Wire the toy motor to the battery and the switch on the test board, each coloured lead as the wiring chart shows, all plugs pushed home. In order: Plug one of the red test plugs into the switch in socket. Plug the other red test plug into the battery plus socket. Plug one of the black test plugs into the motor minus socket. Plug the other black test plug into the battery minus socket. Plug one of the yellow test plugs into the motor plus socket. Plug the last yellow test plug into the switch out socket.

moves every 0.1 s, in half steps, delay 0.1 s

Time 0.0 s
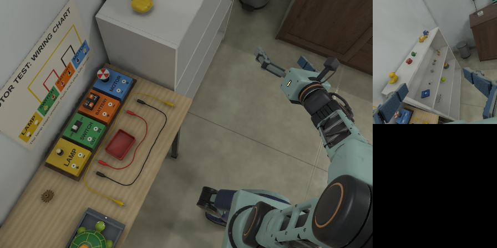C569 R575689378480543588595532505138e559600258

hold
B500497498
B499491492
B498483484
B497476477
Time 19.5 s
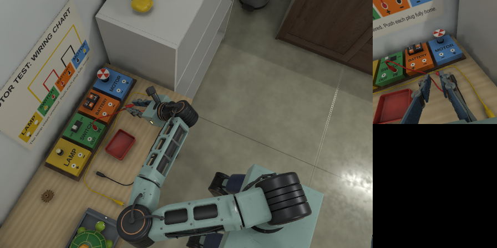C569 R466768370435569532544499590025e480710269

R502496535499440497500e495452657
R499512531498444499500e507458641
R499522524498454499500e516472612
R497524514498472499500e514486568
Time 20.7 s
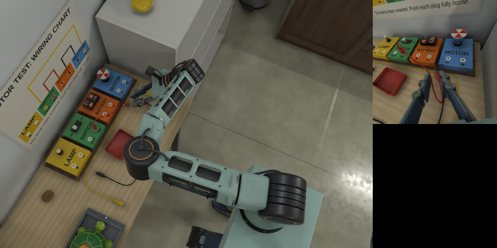C569 R465772378427569497496500600025e482701303

R485524503497516514500
R486528502498514512500
R487528502500512509500
R488524501499506506500
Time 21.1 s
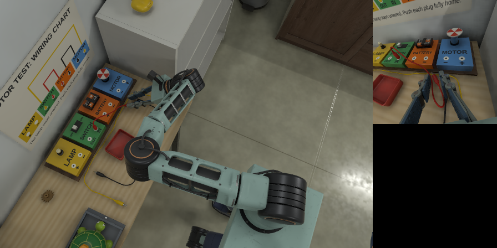C569 R462777379422562503506503600025e482702302

R493518501
R497512501
R500506500
R500504500
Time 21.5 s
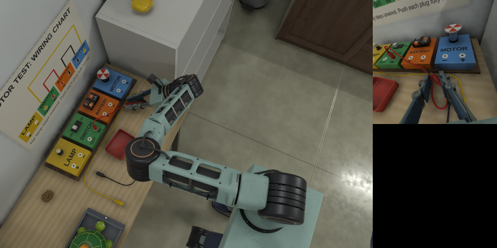C569 R461781379420560504508503600025e482703303

hold
R500504500501500498475
hold
R501504498498500499500
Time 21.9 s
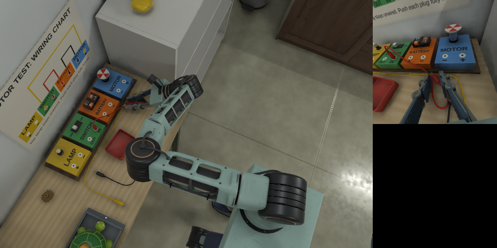C569 R461781379420560505508502600019e482703303

hold
hold
hold
R497504501
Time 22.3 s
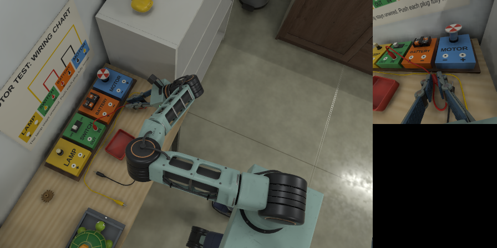C569 R461781378420560504507503600014e482703303

R498498504
R499488502
R498472504
R499460502
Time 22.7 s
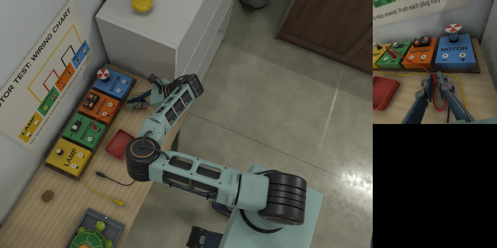C569 R461779378421561504508503600013e482701303

R499466502
R500478500
R498488499
R500496500
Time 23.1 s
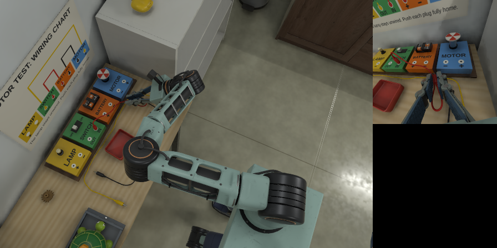C569 R461773379421561505508503600012e481698302

hold
R500500500
hold
R498492499496504500500
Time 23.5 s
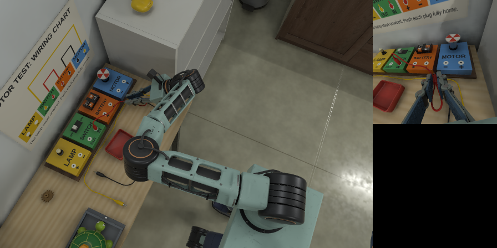C569 R461772379421561504508503600012e481698302

R498484499490510502500
R497474496479522505500
R495468493466534509500
R493466492453544512500
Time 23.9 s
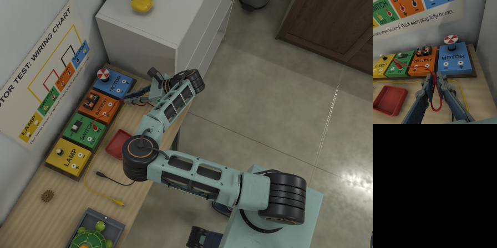C569 R461768378420559507520515597012e481690301

R492470489443552513500
R490472488441556514500e504424488
R488474485441556514500e507424483
R486478484439556513500e510422480
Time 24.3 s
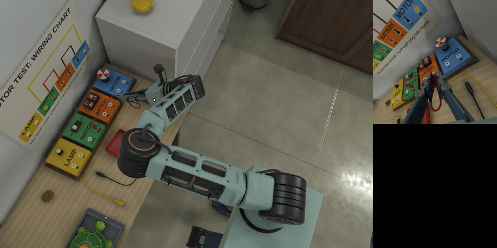C569 R459762376418555515549554568012e482674299

R484482483439558513500
R482484482441558514500
R481488481441558514500
R482492482439556513500
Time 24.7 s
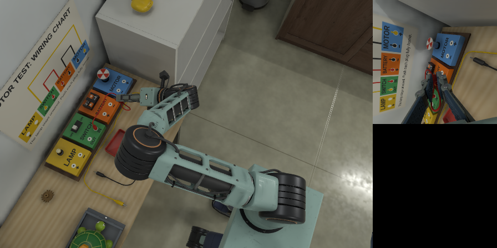C569 R455758372421555526559580512012e486657295

R481494481439556513500
R481496481441556514500
R481500481441558514500
R480504483439558513500
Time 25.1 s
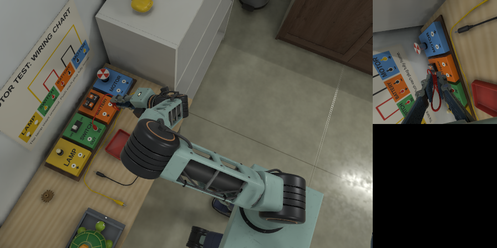C569 R451757367427560532543577453012e492643294

R479506484439558513500
R480510487441556514500e530466520
R480512487441556514500e528474528
R479516489441556514500
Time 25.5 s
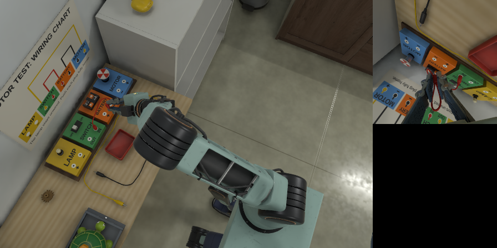C569 R446759364435568533506548413012e499635298

R479520493442554515500
R480522499451546513500
R482522500461536509500
R487518500477522506500
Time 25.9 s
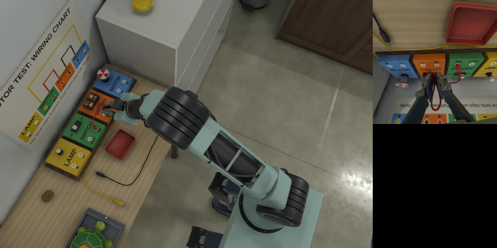C569 R441764363440574529468510406012e504634308

R491514500487512504500
hold
hold
hold
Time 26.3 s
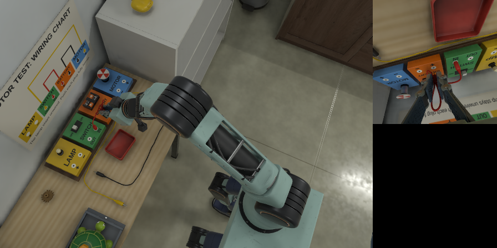C569 R440766363440575527460501408012e505635311

hold
R500500500496500495500
R501500498492500489500
R501498498489500483500
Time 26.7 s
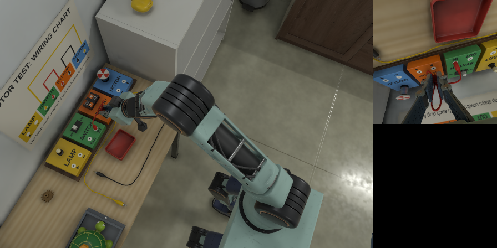C569 R440766363443578525460500408012e507634313

R502500496486500479500
R504506500486498479500
R503502504490498486500e597530625
R499490511493500492500e590538608
